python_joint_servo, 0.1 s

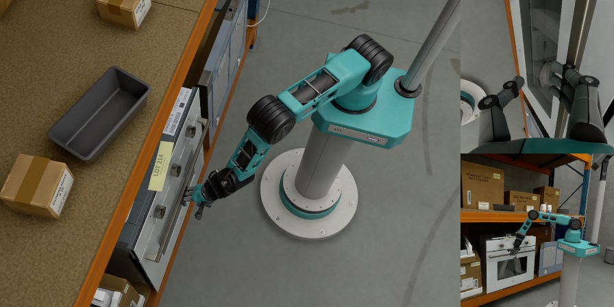R joints 34 76 85 21 1 49, 443 -418 667, 4 -46 -88, 4 -88 47, 34, tips 0 -25 122, 19 24 123, 0 23 123, -19 23 123. Camera 991 -156 2175, -45 -11 -89, -28 96 2
arm.servo_j([0.592, 1.320, 1.488, 0.372, 0.014, 0.860])
arm.gripper.move(0.034)
arm.move_thumb(0.000, -0.025, 0.122)
arm.move_index(0.019, 0.024, 0.123)
arm.move_middle(0.000, 0.023, 0.123)
arm.move_ring(-0.019, 0.023, 0.123)

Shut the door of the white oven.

arm.servo_j([0.580, 1.207, 1.631, 0.391, -0.095, 0.811])
arm.move_thumb(0.000, -0.026, 0.122)
arm.move_middle(0.000, 0.025, 0.123)
